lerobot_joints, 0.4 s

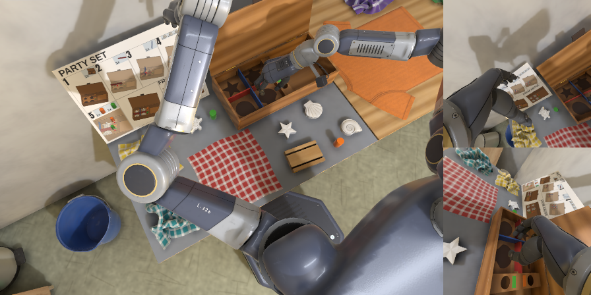R joints 39 85 -100 86 109 -43 -38, 519 -59 124, 5 7 -100, 30 95 8, 36, tips 14 22 124, 24 72 126, 6 72 125, -10 40 66, -22 39 59. L joints 29 103 -57 73 67 -98 39, 590 151 418, 0 0 -100, -100 0 0, 96, tips 15 12 123, 21 -106 124, 4 -106 125, -13 -107 122, -28 -104 102. Torso joints 556. Base. Camera 162 301 946, 29 -14 -95, -47 -88 -1
{"right_j1.pos": 39.4, "right_j2.pos": 85.2, "right_j3.pos": -99.8, "right_j4.pos": 85.8, "right_j5.pos": 108.6, "right_j6.pos": -42.8, "right_j7.pos": -37.5, "right_grip.pos": 37, "right_thumb_x.pos": 14.4, "right_thumb_y.pos": 21.8, "right_thumb_z.pos": 124.3, "right_index_x.pos": 23.7, "right_index_y.pos": 72.2, "right_index_z.pos": 125.6, "right_middle_x.pos": 6.4, "right_middle_y.pos": 72.4, "right_middle_z.pos": 125.1, "right_ring_x.pos": -9.7, "right_ring_y.pos": 39.9, "right_ring_z.pos": 66.0, "right_little_x.pos": -21.6, "right_little_y.pos": 39.0, "right_little_z.pos": 59.4, "left_j1.pos": 28.9, "left_j2.pos": 103.5, "left_j3.pos": -56.7, "left_j4.pos": 73.2, "left_j5.pos": 67.1, "left_j6.pos": -98.3, "left_j7.pos": 39.1, "left_grip.pos": 100, "left_thumb_x.pos": 15.1, "left_thumb_y.pos": 12.0, "left_thumb_z.pos": 123.1, "left_index_x.pos": 21.1, "left_index_y.pos": -105.6, "left_index_z.pos": 124.2, "left_middle_x.pos": 4.0, "left_middle_y.pos": -106.2, "left_middle_z.pos": 125.3, "left_ring_x.pos": -12.5, "left_ring_y.pos": -106.9, "left_ring_z.pos": 121.5, "left_little_x.pos": -28.1, "left_little_y.pos": -104.4, "left_little_z.pos": 102.2, "t1.pos": 555.7, "forward.pos": 0.0, "left.pos": 0.0, "turn_left.pos": 0.0}

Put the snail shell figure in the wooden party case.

{"right_j1.pos": 44.9, "right_j2.pos": 95.7, "right_j3.pos": -109.4, "right_j4.pos": 99.3, "right_j5.pos": 96.1, "right_j6.pos": -29.6, "right_j7.pos": -6.1, "right_grip.pos": 46, "right_thumb_x.pos": 14.7, "right_thumb_y.pos": 17.2, "right_thumb_z.pos": 124.3, "right_index_x.pos": 23.7, "right_index_y.pos": 75.9, "right_index_z.pos": 125.6, "right_middle_x.pos": 6.4, "right_middle_y.pos": 76.1, "right_middle_z.pos": 125.1, "right_ring_x.pos": -9.8, "right_ring_y.pos": 39.9, "right_ring_z.pos": 65.9, "right_little_x.pos": -21.2, "right_little_y.pos": 39.5, "right_little_z.pos": 59.0, "left_j1.pos": 28.8, "left_j2.pos": 103.8, "left_j3.pos": -56.7, "left_j4.pos": 72.9, "left_j5.pos": 67.2, "left_j6.pos": -98.4, "left_j7.pos": 38.9, "left_grip.pos": 100, "left_thumb_x.pos": 15.1, "left_thumb_y.pos": 12.0, "left_thumb_z.pos": 123.1, "left_index_x.pos": 21.1, "left_index_y.pos": -105.6, "left_index_z.pos": 124.2, "left_middle_x.pos": 4.0, "left_middle_y.pos": -106.2, "left_middle_z.pos": 125.3, "left_ring_x.pos": -12.5, "left_ring_y.pos": -106.9, "left_ring_z.pos": 121.5, "left_little_x.pos": -28.1, "left_little_y.pos": -104.4, "left_little_z.pos": 102.2, "t1.pos": 553.2, "forward.pos": 0.0, "left.pos": 0.1, "turn_left.pos": 0.0}
